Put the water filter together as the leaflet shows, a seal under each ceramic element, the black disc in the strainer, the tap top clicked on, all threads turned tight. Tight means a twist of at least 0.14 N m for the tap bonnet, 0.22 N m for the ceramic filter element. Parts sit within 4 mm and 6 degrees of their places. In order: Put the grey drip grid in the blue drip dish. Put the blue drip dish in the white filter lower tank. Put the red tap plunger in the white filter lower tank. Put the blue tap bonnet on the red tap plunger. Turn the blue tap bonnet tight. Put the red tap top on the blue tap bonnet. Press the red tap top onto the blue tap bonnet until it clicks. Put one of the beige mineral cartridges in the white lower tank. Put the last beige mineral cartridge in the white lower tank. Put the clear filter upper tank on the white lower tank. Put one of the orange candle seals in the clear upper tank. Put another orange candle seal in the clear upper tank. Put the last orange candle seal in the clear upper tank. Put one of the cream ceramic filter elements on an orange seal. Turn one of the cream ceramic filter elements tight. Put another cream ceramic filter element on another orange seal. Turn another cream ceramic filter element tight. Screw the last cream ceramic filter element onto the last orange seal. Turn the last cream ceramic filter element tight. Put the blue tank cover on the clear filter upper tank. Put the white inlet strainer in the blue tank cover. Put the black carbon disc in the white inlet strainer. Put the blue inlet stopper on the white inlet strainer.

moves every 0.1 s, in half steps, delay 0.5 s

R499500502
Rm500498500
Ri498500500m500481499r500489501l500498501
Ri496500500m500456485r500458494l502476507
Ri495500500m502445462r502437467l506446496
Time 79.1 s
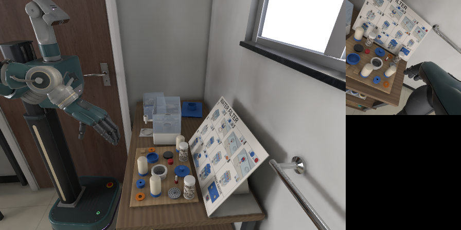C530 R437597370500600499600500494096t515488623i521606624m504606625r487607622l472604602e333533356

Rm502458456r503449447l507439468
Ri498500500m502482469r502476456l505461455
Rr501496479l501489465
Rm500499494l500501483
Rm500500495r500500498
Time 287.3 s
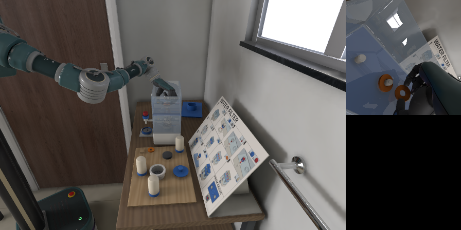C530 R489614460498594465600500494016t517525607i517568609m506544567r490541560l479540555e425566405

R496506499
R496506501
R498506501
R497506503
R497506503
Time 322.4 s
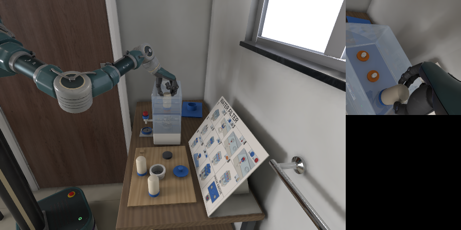C530 R489596454503599490596501528034t514523624i524572625m506572625r490540562l479539556e423563384

R496496499498482499500t501500500i500501500m500500499r500500501l500500501
R497498497498436499500t500499500m500501500
R496498499500404500500t500498500i500502500m500502500e492490406
R494498500500388500500t499498500i500502500m500503500
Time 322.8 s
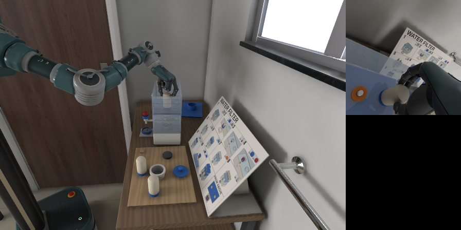C530 R490596455495599491589500454034t514522624i523571625m506571625r490540559l479539554e425565403

R492498500500382500500t499498500i500503500
R494500500500386500500t499498500i500502500
R494498500502392501500t500502500i500500501m500501501r500500503l500500503
R496496501502410501500t501506500i500495500m500496501r500500506l500500505
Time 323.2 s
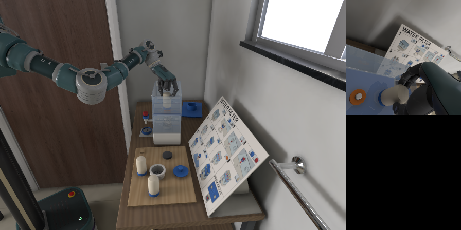C530 R490596455498599489596499473037t515520625i524572625m506572625r490540560l479539554e424564393

R496498499502432499500
R498498501502470499500t500504500i500499500m500495500
R496498501502512501500t500504499i500497499m500499499
R496498501502550501500t500509498i499495499m500498498r500501498l500500498
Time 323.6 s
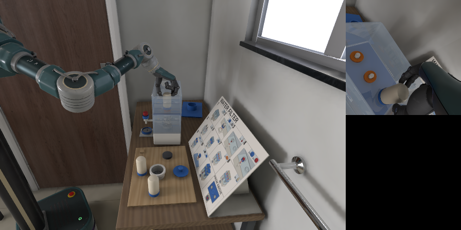C530 R489596454506599490580501561042t514518625i524575625m506575625r490540561l479539555e422560376

R498500501500580500500t501513497i499493499m500495498r500500497l501500497
R499498502500600500500e513514548
R501498502500610500500i499492499m500493499r500500497l501501497
R502498501498614499500r500500497
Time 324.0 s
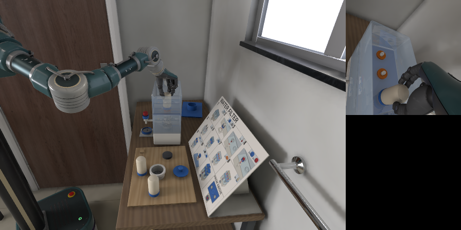C530 R490596454509599493560501580036t515522625i524573626m506572626r490540566l478539559e421559374

R502498501498616499500t502512497l500500498
R500498500498606499500t502513497m500495498r500500497l500500498
R498496499498584499500
Rt501507499i500497499m500498499r500500499
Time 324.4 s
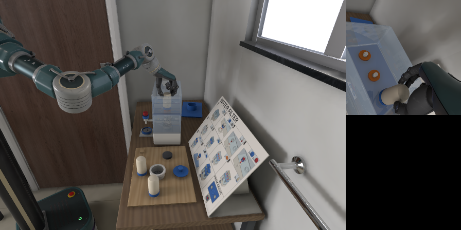C530 R489596454503599490595500532034t514524624i524572626m506572625r491540563l479539557e423562383

R496496499498490499500t501500500i501500500m500500501r500500502l500500501
R496498499498444499500t500499500i500501500m500501500r500500502e498492443
R496498499500410500500t500499500i500502500m500502500
R494498498499390502500t499498500i499502500m500502500
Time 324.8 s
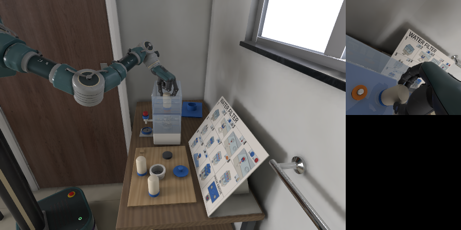C530 R490596455495599491587500450033t514523624i524571626m506571625r491540559l479540554e425565402

R494500500500384500500t499498500i500503500m500503500
R494498500500386500500t499497500
R494498500502392501500t500498500i500502500l500500501
R496496501502404501500t500506500i500494500m500495500r499500505l500499505
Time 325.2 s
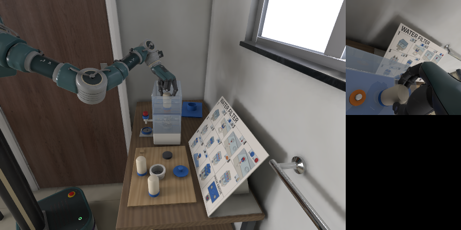C530 R490596454498599489595499470037t515521624i524572626m506572625r491540561l479540554e425564393

R496498501502426499500t501506500i500494500
R498498501502460499500m500498500
R498498501502504501500t500503499i499499499
R498498501502544501500t500508498i499497499m500498499r500501498l500500498
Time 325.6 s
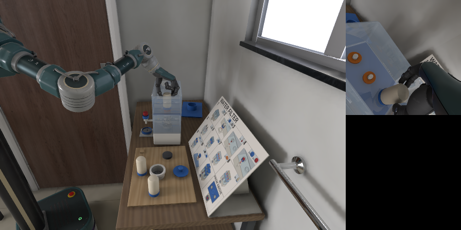C530 R489596454506599489582501557043t514518624i524575626m506575625r491540561l479540555e422560376

R498500501500576500500t500513497i499495498m500495498r500500497l501500497e505506518
R499498502500596500500t502512498
R501498502500608500500t502512498i499493499m500494499r500500497l501501497
R501498502501614498500r500500497
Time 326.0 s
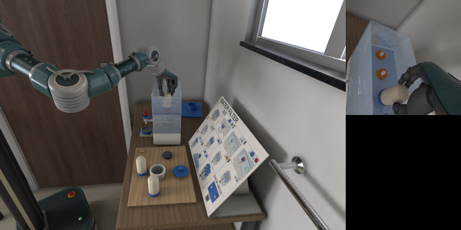C530 R489596454509599493559501581036t515521625i524572626m506572626r490540566l479539559e421558374

R502498501499618498500m500495499l500500498
R500496500498610499500r500501497l500500498
R498496499498588499500
R498498499498560499500t503513497r500501497l500501498
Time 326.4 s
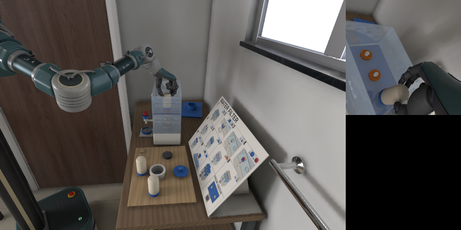C530 R489596454502599490596501526034t514523624i524572625m506571625r490540563l479539556e423561382

R498496499498530499500
hold
Rr500501499l500501498
hold
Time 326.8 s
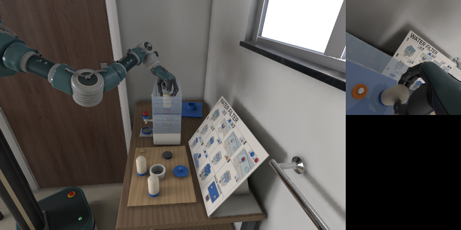C530 R490596454496599491591500458034t513522624i524571625m506571625r490540559l479540554e425565401

R498498499500494500500t502508499i500497499m500497499l500500499e504492493
R496498501500476500500t500501500i500499500m500499500r500499500l500499501
R494496500500452500500t500499500i500501500m500501500r500499501
R494498500500426500500t499499500i500502500m500502500
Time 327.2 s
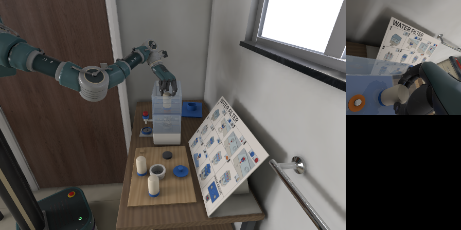C530 R490596454495599491581499441034t514522624i524571625m506571625r490541557l478541552e425565406

R494498500500410500500t499498500i500502500m500502500
R494498500500404500500t499497500i500502500m500503500
R493498502500402500500i500502500
R496500501500402500500e488474428
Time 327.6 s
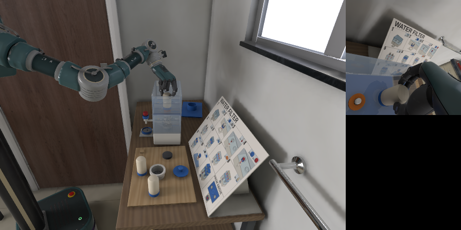C530 R489596454496599490590499457036t514521624i524572626m506571625r490541557l478541552e425564400

R496498501502410501500t501506500i500495500m500495500r500499508l501499508
R496496499502430501500t502505500i500497500m500498500l501499507
R496498499502460501500t501502500i500499500r500500507l501499506
R498498501502506501500t501501500i500498500m500499500
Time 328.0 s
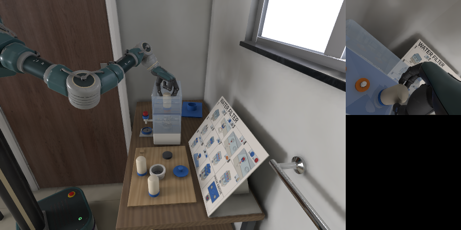C530 R489596454502599488599500514040t514519624i524574626m506574625r490541558l478541552e423562383

R498500501502550501500t500506499i500495499m500496499r500501500
R497500503500588500500t501512498i499493499m500494498r500500497l500500497
R499500502498610499500t501513497m500494498l501500497
R499498502498620499500t502513497i499494499m500494498r500500497
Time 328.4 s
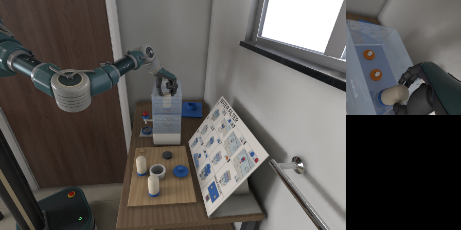C530 R489596454507599491574501567037t515521625i524573626m506573626r490540565l479539559e422558375

R500498500499612498500r500500497l501501497
R498498499499590498500e513502585
R498496499498554499500t502507499i499496499m500496499r500500499l500500499
R496496499498502499500t500501500i500499500m500499500r500500501l500499501
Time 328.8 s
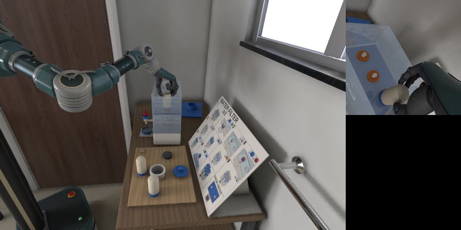C530 R489596454502599489598500518034t514523624i524571625m506571625r490540564l479539557e423562384

R496498499500452500500t500499500i500501500m500501500r500500502
R494498498499412502500t499499500i500502500m500502500l500500502
R494498498499388502500t499498500i500502500m500503500
R494498500500380500500t499498500i500502500m500503500
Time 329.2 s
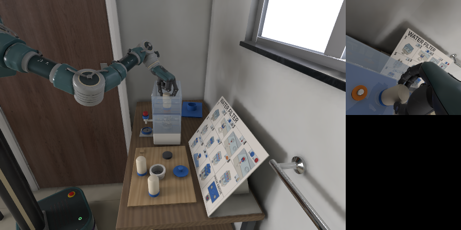C530 R489596455496599490590499456034t514523624i524571625m506571625r491540561l479540555e425564400

R494498500502388499500t501504500i500499500m500496500r499500503l500500503
R496498501502410499500t501506499i499496499m500497499l500500502e492474450
R498496501502448499500t502511498i499493499m500495499r500501500l500500499
R497496503502498501500t501512497i499492498m500495498r500500497
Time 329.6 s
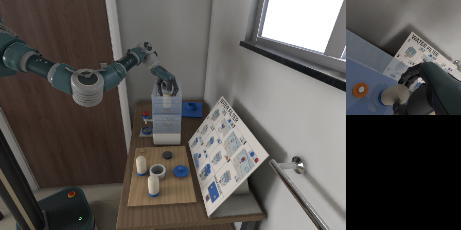C530 R489596454501599488600500509038t514521624i524574626m506573625r491540563l479539557e424562386

R497498503502546501500i500494499r500500497
R497498503500586500500t501512498i499494499m500495499r500500497l501501498
R499496502500610500500r500500497l501501498
R501496502501620498500i499494499l501501498
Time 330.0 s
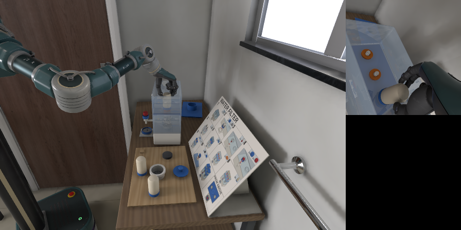C530 R489596454507599491577501564035t515523624i524574625m506572625r490540565l479539559e422558374

R500498500499614498500r500500497l500500498
R498496499498594499500
R498496499498556499500t502507498i500497499m500497499r500500499l500500499
R498496499498502499500t500501500i500499500m500499500r500500501l500500501e503492503
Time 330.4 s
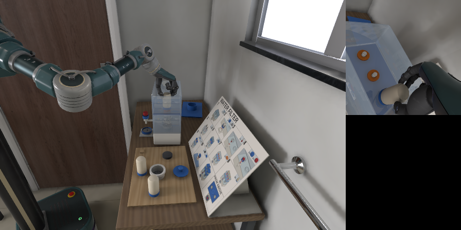C530 R489596454501599489598501519034t514523624i524573625m506572625r490540561l479540555e423562383

R496496499498452499500t500499500i500501500m500501500e499490454
R496498499500412500500t500499500i500502500m500502500
R494500498500388500500t499499500i500503500m500503500
R494498498500380500500t500498500i500503500m500503500
